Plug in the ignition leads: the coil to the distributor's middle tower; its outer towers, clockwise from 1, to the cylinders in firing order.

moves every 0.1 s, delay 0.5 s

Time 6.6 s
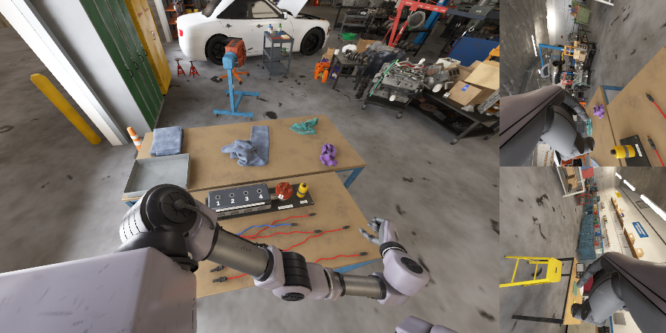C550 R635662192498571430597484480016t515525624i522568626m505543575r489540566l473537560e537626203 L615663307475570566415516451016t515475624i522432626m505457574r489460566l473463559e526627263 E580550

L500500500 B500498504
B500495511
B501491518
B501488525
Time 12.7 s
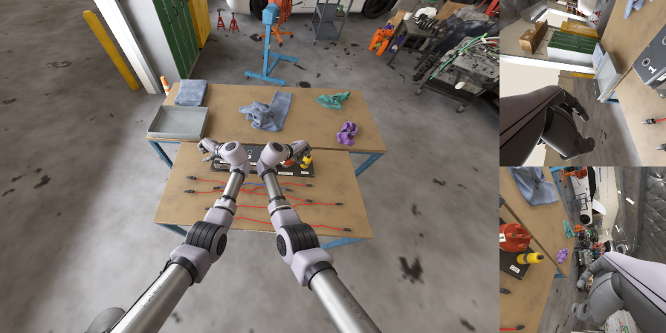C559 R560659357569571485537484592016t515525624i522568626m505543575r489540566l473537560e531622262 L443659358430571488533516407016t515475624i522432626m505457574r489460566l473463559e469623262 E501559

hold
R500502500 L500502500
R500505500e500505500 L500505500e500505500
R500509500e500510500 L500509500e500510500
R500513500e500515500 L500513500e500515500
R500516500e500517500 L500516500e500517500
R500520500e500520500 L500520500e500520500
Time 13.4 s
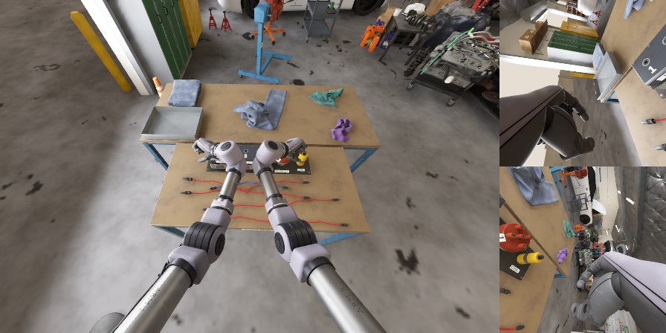C559 R558659357569571485536484592016t515525624i522568626m505543575r489540566l473537560e530622263 L441659357430571487534516407016t515475624i522432626m505457574r489460566l473463559e469623262 E500559

R500524500e500521500 L500524500e500522500
R500527500e501522500 L500527500e499522500
R500526500e501522500 L500526500e499522500
R500524500e500522500 L500524500e500522500
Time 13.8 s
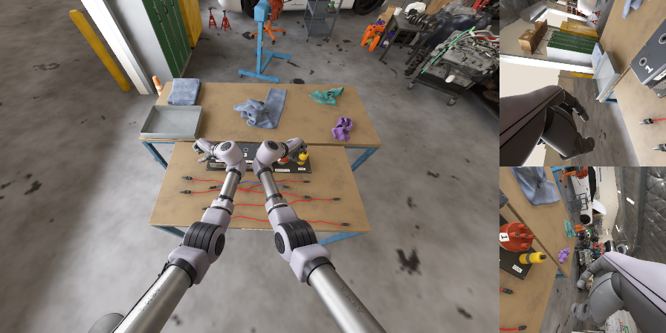C559 R558659357569571485536484592016t515525624i522568626m505543575r489540566l473537560e530622263 L441659357430571487534516407016t515475624i522432626m505457574r489460566l473463559e469623262 E500559

R500521500e500521500 L500521500e500522500
R500522500e500522500 L500522500e500522500
R500521500e500521500 L500522500e500521500
R500521500e500521500 L500521500e500521500
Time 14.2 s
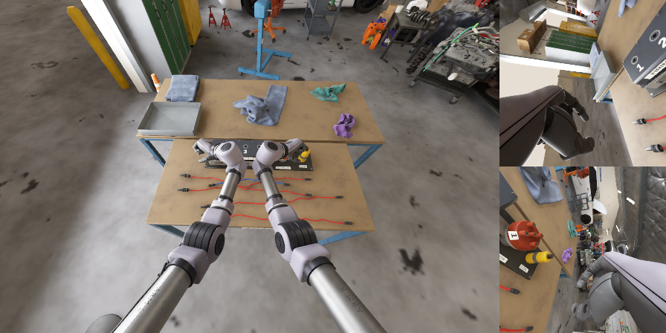C559 R558661357569571485536484592016t515525624i522568626m505543575r489540566l473537560e531622263 L441661357430571487534516407016t515475624i522432626m505457574r489460566l473463559e469623262 E500559

R500521500e500521500 L500521500e500521500
R500520500e500521500 L500520500e500521500
R500520500e500521500 L500520500e500521500
R500521500e500522500 L500521500e500522500
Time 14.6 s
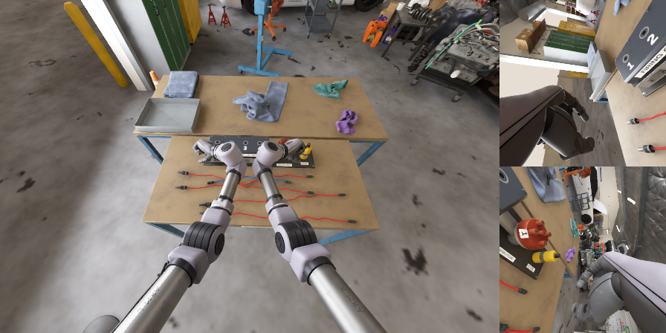C559 R558661357569571485536484592016t515525624i522568626m505543575r489540566l473537560e531622263 L441661357430571487534516407016t515475624i522432626m505457574r489460566l473463559e469623262 E500559

R500522500e500522500 L500521500e500522500
R500521500e500521500 L500521500e500521500
R500520500e500522500 L500521500e500521500
R500521500e500521500 L500521500e500521500
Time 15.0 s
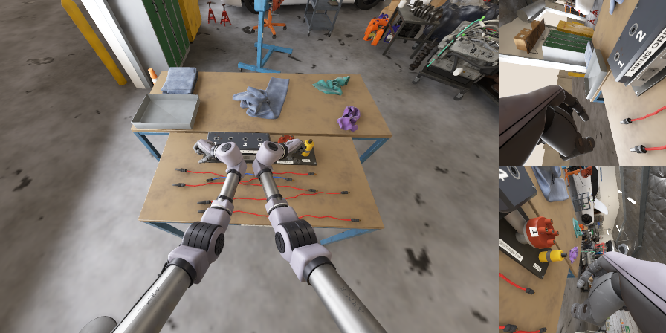C559 R558661357569571485536484592016t515525624i522568626m505543575r489540566l473537560e531622263 L441661357430571487534516407016t515475624i522432626m505457574r489460566l473463559e469623262 E500559

R500522500e500521500 L500521500e500522500
R500521500e500521500 L500521500e500521500
R500521500e500521500 L500522500e500521500
R500521500e500521500 L500521500e500521500
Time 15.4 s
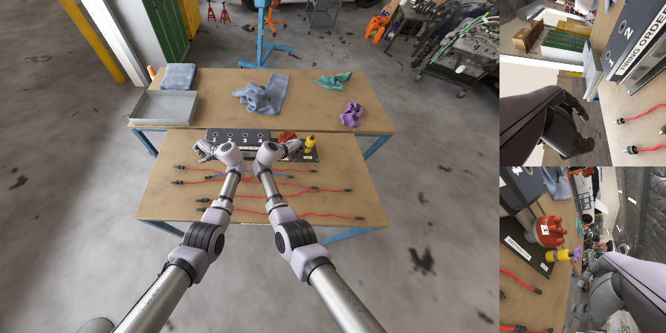C559 R558661357569571485536484592016t515525624i522568626m505543575r489540566l473537560e531622263 L441661357430571487534516407016t515475624i522432626m505457574r489460566l473463559e469623262 E500559

R500522500e500522500 L500521500e500522500
R500522500e500522500 L500522500e500522500
R500522500e500522500 L500522500e500522500
R500521500e500522500 L500521500e500522500
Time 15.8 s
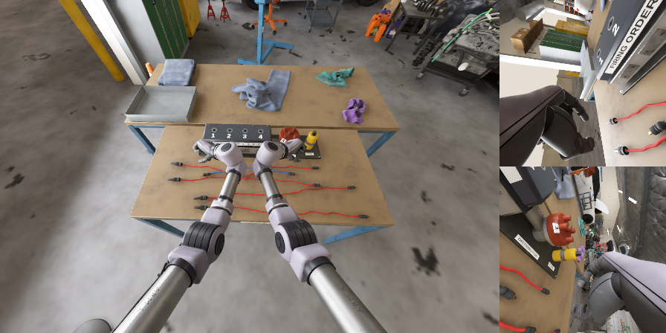C559 R558661357569571485536484592016t515525624i522568626m505543575r489540566l473537560e531622263 L441661357430571487534516407016t515475624i522432626m505457574r489460566l473463559e469623262 E500559

R500521500e500522500 L500521500e500522500
R500521500e500522500 L500521500e500522500
R500522500e500522500 L500522500e500522500
R500522500e500522500 L500522500e500522500
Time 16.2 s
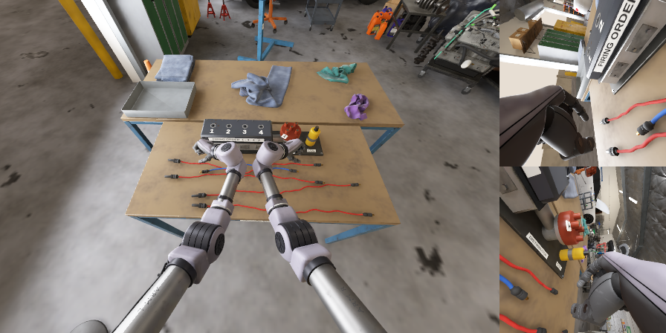C559 R558661357569571485536484592016t515525624i522568626m505543575r489540566l473537560e531622263 L441661357430571487534516407016t515475624i522432626m505457574r489460566l473463559e469623262 E500559

R500521500e500521500 L500521500e500521500
R500520500e500521500 L500520500e500521500
R500519500e499522500 L500519500e500522500
R500515500e499522499 L500515500e501522499
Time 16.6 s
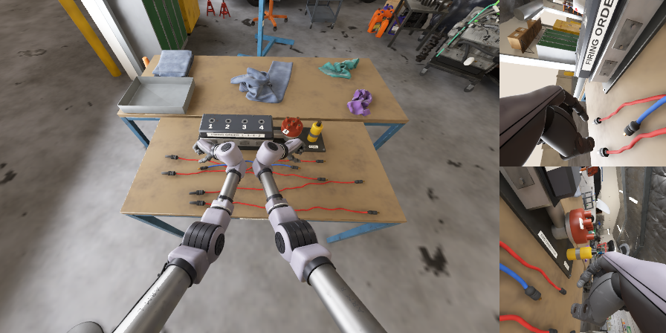C559 R558661357569571485536484592016t515525624i522568626m505543575r489540566l473537560e531622263 L441661357430571487534516407016t515475624i522432626m505457574r489460566l473463559e469623262 E500559

R500511500e499516500 L500512500e501516500
R500507500e500508500 L500507500e500508500
Re500502500 Le500502500
hold
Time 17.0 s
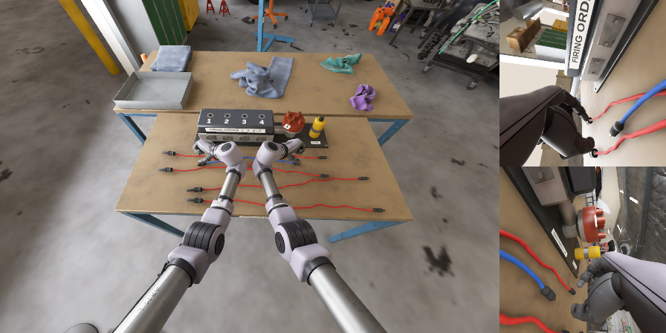C559 R558660357569571485536484592016t515525624i522568626m505543575r489540566l473537560e531622263 L441660357430571487534516407016t515475624i522432626m505457574r489460566l473463559e469623262 E500559

hold
R499509504 L499510501500499500500
R498518507 L497519502500497500500
R498522506 L497523501
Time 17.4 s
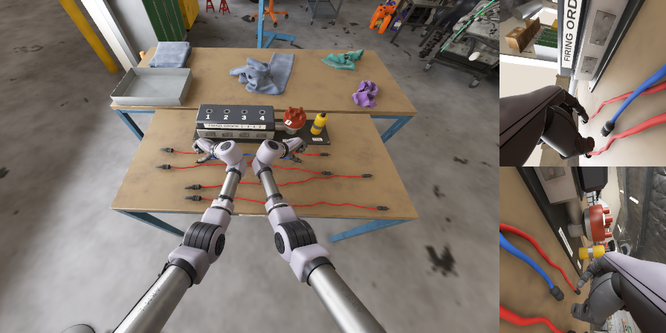C559 R558659357569571485536484592016t515525624i522568626m505543575r489540566l473537560e530622263 L441659357430571487534516407016t515475624i522432626m505457574r489460566l473463559e469623262 E500559

R499522502 L499521501
R500518500 L500518499
R501513499 L500512499
R500506500 L500506500
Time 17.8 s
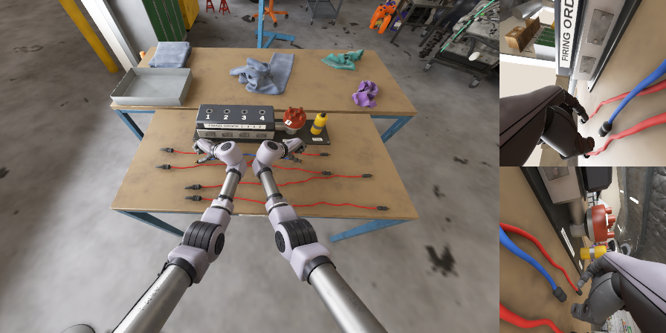C559 R558663359569570485536484592016t515525624i522568626m505543575r489540566l473537560e531620265 L441663358431571485536516408016t515475624i522432626m505457574r489460566l473463559e468622263 E500559

hold
Rt502500500 Lt504500501
R500502499 Lt505500501
Rt503500501 Lt506500501
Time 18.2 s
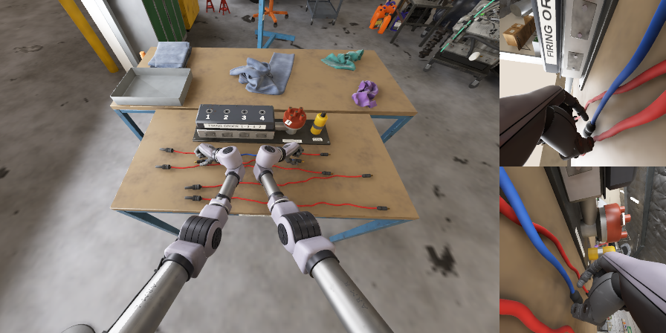C559 R558670359570570485536484592016t514525624i522568626m505543575r489540566l473537560e532617268 L440669358431570485536516408015t513474624i522432626m505457574r489460566l473463559e467620265 E500559

L498505498
Rt504500501 Lt507500501
hold
Rt504504500i500498500 L498505497t506498500i500503500
R500501499t502507500i499495500 L498502497t504494500i500506500
R500499499i499495500 L499499497t503494500
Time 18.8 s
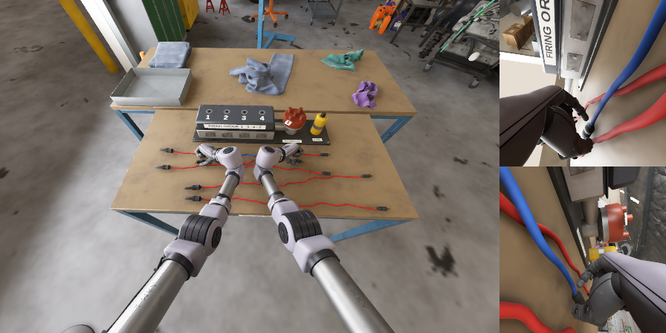C559 R558670359569570485536484592016t513525625i522568626m505543575r489540566l473537560e532616268 L441669358431571485536516408016t512476624i522432626m505457574r489460566l473463559e467619266 E500559

Rt502507500i500494500 L499498499i499506500
R500499500t501507500i499494500 L499499500500500500500t501494500i499506500
Rt500506500i499494500 Lt501495500i499506500
Rt500502499i500498499 Lt501494500i500507500
Rt501510496i499490496m500500498r500500499l500500498 Lt501494500i500501500
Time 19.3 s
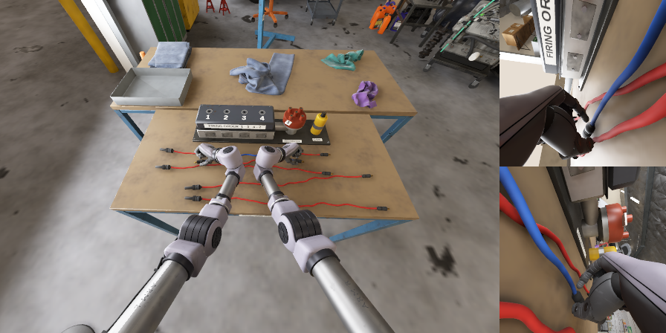C559 R558670359569571485536484592009t514529625i522564626m505543575r489540566l473537560e532616268 L441669358431571485537516408012t513473625i522437626m505457574r489460566l473463559e467620265 E500559

Rt503518493i499482492m500500497r500500497l500500497 Lt501493498i499508497
Rt503524491i498477490m500500497 Lt502484495i499518493m500500497r500500498l500500498
Rt504522492m500500497r500500497l500500497 Lt503476491i498526489r500500497
Ri498478490m500500497r500500497 Lt503475491i498526488m500500497l500500497
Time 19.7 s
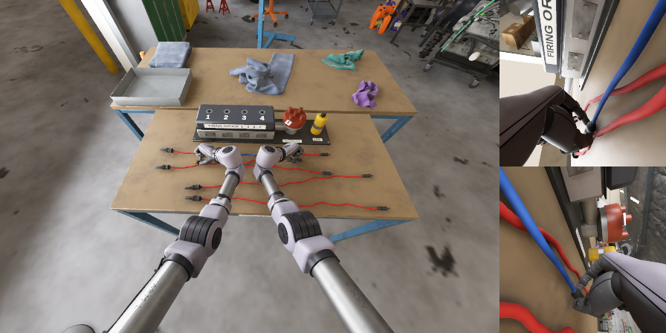C559 R558669359569571485536484592004t514533625i522560626m505543575r489540566l473537560e532617268 L440668358431571484537516408004t515468625i521442627m505457574r489460566l473463559e467620265 E500559

Rt506521492m500500497l500500498 Li498525488m500500497r500500497
Rm500500497r500500497l500500498 Lt506476491m500500497r500500497l500500498
Lm500500497l500500498
Rt507521492m500500497r500501497l500501498 Lm500500497r500500497l500500498
